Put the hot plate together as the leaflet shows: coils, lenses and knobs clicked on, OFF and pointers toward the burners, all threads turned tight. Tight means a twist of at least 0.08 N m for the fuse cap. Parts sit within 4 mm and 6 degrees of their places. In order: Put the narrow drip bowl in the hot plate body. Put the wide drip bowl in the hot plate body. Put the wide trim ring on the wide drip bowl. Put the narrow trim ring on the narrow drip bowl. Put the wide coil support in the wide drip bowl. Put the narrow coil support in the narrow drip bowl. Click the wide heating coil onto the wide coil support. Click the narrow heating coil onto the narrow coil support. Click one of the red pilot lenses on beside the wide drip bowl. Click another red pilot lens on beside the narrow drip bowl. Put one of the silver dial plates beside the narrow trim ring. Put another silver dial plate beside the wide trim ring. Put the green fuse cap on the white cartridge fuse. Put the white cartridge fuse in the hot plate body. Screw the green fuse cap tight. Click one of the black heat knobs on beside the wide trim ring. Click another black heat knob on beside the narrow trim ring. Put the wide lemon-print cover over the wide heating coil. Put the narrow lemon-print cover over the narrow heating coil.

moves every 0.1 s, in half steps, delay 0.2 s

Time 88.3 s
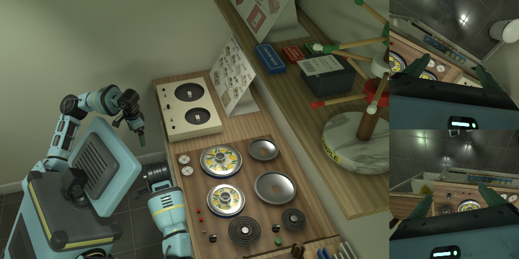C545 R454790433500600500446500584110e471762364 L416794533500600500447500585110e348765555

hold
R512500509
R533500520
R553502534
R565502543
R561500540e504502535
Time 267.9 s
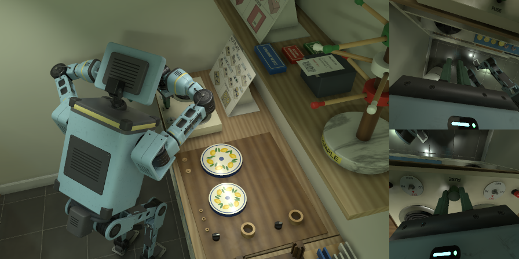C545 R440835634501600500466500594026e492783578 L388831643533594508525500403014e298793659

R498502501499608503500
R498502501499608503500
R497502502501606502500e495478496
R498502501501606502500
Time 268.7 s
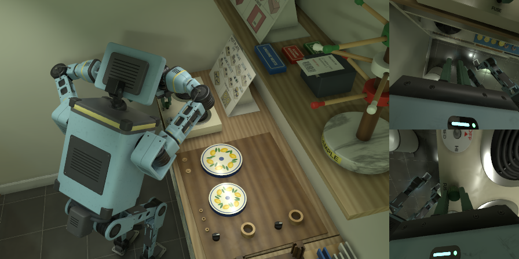C545 R441835634501600500595499532026e490775577 L388831643533594508525500403014e298793659

R499502503501606502500
R499502503501608502500
R499502503501608502500
R499502503503606501500
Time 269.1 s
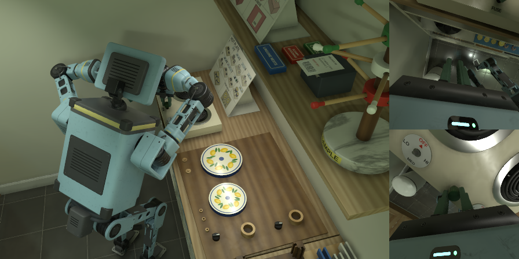C545 R441835634501600499590499456026e488770576 L388831643533594508525500403014e298793659

R501502502503606501500e490472492
R501502502503606501500
R501502502503608501500
R500502500503608501500
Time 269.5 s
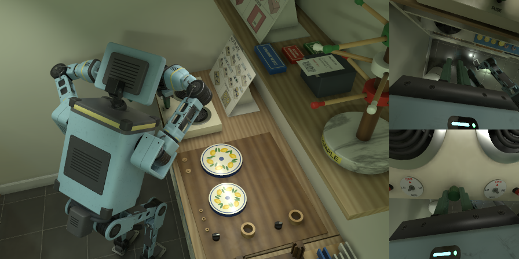C545 R441835634500600499531499405026e486765575 L388831643533594508525500403014e298793659

R500502500503600501500
R500502500503562501500e487478494
R501502502502522499500
R501502502502504499500
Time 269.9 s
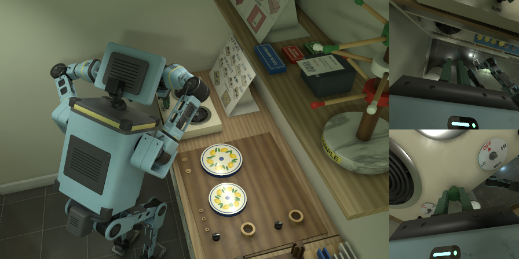C545 R441835634500600499459499409026e483760574 L388831643533594508525500403014e298793659

hold
hold
R498500501502498499510
hold
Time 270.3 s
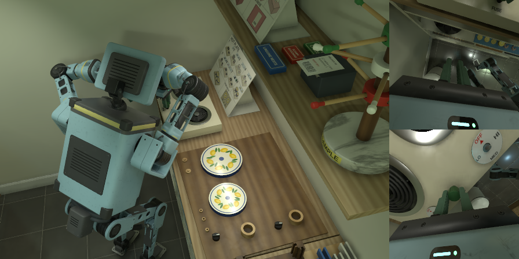C545 R441835634500600499455499411026e483760574 L388831643533594508525500403014e298793659

hold
R500498500502492499500
R500498500500456500500
R500498500500416500500
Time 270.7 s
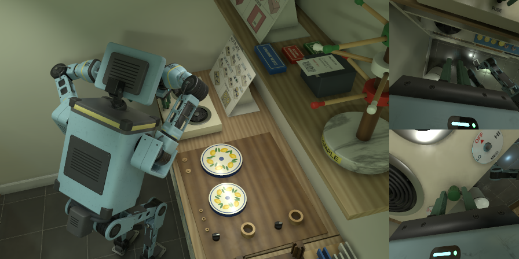C545 R440835634500600500457500410036e483760574 L388831643533594508525500403014e298793659

R501500502500396500500
R500500500500392500500
R500500500500392500500
R500500500500392500500
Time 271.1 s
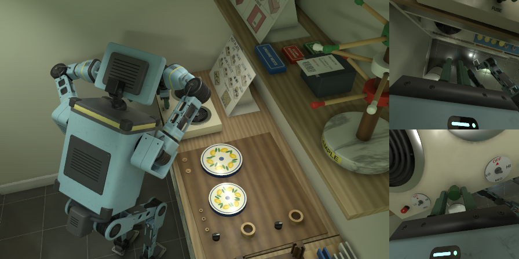C545 R440835634500600500525500403036e487766575 L388831643533594508525500403014e298793659

R500500500502392499500e509520504
R500500500502392499500
R500500500500392500500
R500500500500392500500
